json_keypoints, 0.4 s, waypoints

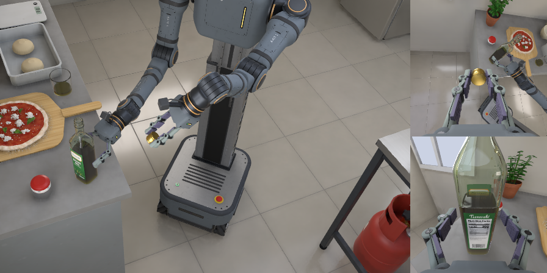R 681 -281 113, 95 -25 -17, -26 -97 0, 92. L 700 -26 361, 30 -55 -78, -72 -66 20, 31. Camera 1473 291 1337, -64 -15 -75, -33 94 10
{"right": {"points": [566.6, -250.3, 133.7, 695.2, -226.8, 113.4, 666.4, -334.7, 113.0]}, "left": {"points": [663.7, 40.9, 453.8, 681.1, -42.5, 365.5, 717.9, -8.7, 355.6]}}

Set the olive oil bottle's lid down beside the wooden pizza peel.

{"right": {"points": [481.0, -243.6, 158.4, 608.3, -216.5, 134.8, 581.4, -324.8, 129.4]}, "left": {"points": [660.9, 49.6, 400.1, 684.4, -52.4, 340.6, 702.2, -44.2, 336.9]}}
